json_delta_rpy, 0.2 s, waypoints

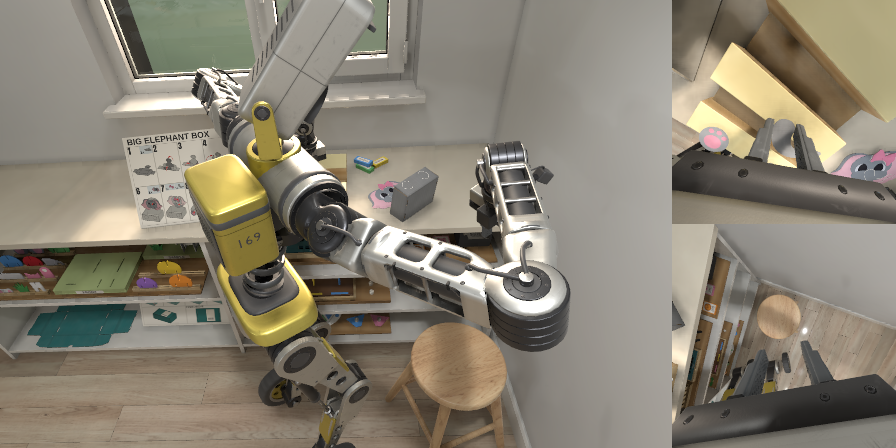R 373 -289 318, 21 0 -98, 0 -100 0, 46. L 296 400 95, 0 0 -100, 100 -9 0, 28. Base. Camera -195 -650 923, 36 65 -67, 85 -52 -5

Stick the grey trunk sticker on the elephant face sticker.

{"right": {"position": {"x": -0.2, "y": -0.1, "z": -0.4}}, "left": {"position": {"x": 47.4, "y": -28.3, "z": 1.0}, "rotation": {"roll": 0.0, "pitch": 0.0, "yaw": 7.5}, "grip": 0.21}}
